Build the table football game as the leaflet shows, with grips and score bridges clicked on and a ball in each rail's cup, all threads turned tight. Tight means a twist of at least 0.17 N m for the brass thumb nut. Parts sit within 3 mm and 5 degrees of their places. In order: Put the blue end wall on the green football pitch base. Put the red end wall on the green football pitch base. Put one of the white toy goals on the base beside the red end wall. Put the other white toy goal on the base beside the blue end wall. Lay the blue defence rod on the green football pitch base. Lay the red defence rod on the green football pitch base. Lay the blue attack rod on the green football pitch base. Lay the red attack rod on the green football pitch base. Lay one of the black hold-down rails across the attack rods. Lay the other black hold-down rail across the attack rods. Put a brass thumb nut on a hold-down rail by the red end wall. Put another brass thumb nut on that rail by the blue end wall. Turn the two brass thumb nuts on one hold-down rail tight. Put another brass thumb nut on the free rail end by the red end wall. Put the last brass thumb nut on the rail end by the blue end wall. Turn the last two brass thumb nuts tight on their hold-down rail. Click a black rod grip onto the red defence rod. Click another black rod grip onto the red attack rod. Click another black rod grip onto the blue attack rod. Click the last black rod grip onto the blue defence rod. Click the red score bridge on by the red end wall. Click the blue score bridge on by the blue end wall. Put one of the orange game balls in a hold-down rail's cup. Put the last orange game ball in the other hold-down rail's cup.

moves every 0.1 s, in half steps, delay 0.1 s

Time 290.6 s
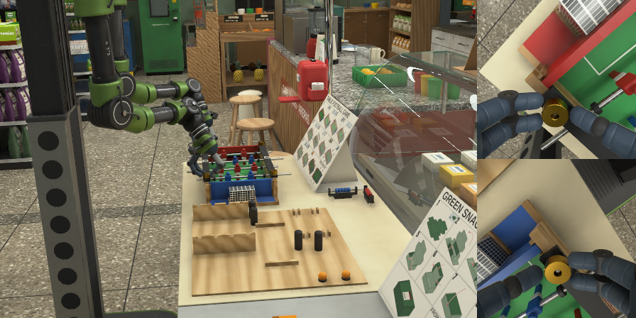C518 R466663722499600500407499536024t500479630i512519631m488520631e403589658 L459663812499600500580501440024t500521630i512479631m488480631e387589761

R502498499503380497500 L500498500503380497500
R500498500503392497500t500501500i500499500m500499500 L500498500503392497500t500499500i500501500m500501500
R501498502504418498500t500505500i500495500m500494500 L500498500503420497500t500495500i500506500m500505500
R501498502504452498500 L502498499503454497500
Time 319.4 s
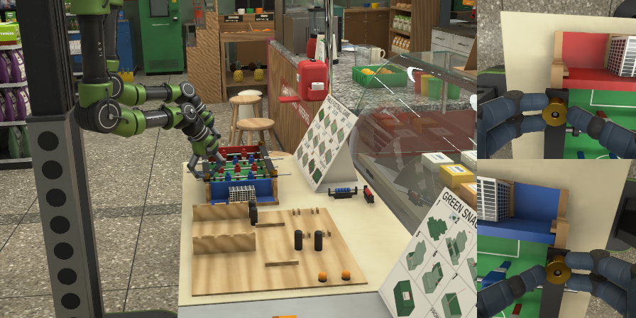C518 R467664722499600500403499477017t500482629i512516630m488516630e398589652 L459664812499600500600501495016t500517629i512484630m488484630e381588755

R499498498499642498500t500506497m500496498 L499498498499642498500t500493497i500505498m500505498
R499498498499644498500i500496498 L497498499497644499500
R497498499500644500500 L497498499497644499500
R497498499498618501500t500503499i500498499m500498499 L497498499496618502500t500497498i500502499m500502499
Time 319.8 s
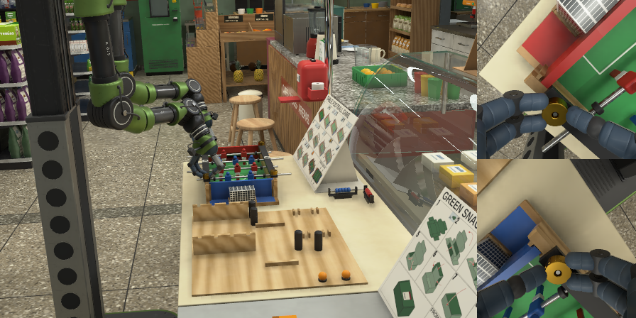C518 R467664722500600501419499558017t500483629i512517631m488516630e405589662 L459664812500600502563501422016t500517629i512484630m488484630e390589763

R497498499498570501500t500499500i500500501m500501500 L497498499496572502500t500500499i500499500m500500501
R498498501498530501500t500498500i500501500m500502500 L498498501498532501500t500501500i500498500m500498500
Rt500497500i500503500m500503500 Lt500502500i500497500m500497500
R497498499501476502500m500503500 L497498499500476500500t500502500i500497500m500496500
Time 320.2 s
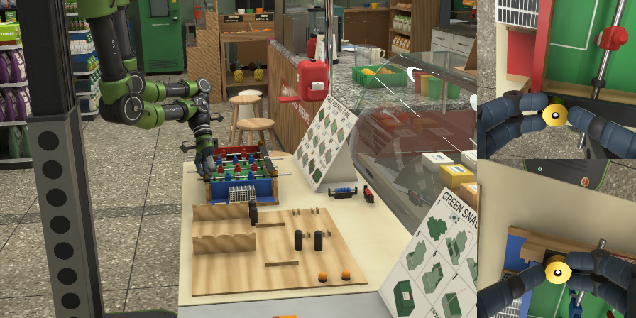C518 R467664722501600500460500591019t500481629i512517631m488517630e411588669 L459664812500600500514500401018t500519629i512483630m488484631e396589770

R497500499501426502500 L499498498500428500500
R499500498500384500500m500502500 L499498498500386500500t500501500m500499500
R499498498501364497500i500501500 L499498498500364500500i500499500
R499498498501358497500 L497498497500358500500m500499500
